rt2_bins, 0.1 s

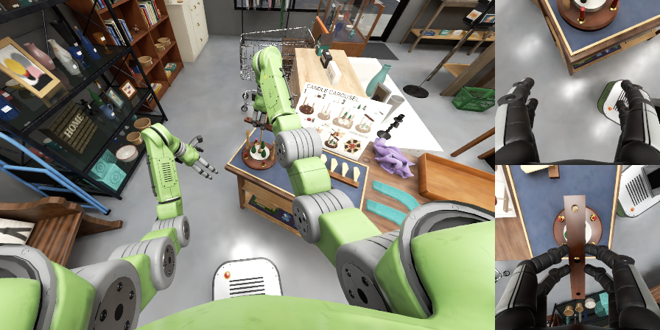R 669 -129 242, 0 -1 -100, -81 58 -1, 19, tips 18 -18 145, 18 17 146, -18 17 146, -18 -18 145. L 560 143 128, 19 -42 -89, -88 -47 3, 126, tips 18 74 147, 18 -74 147, -18 -74 147, -18 74 147. Base. Camera 107 -6 742, 57 -6 -82, -10 -100 0

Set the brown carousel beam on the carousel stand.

0 128 128 124 128 128 128 247 128 128 128 128 128 128 128 128 128 128 128 128 128 128 128 128 128 128 0 128 128 128 128 128 128 128 128 128 128 128 128 128 128 128
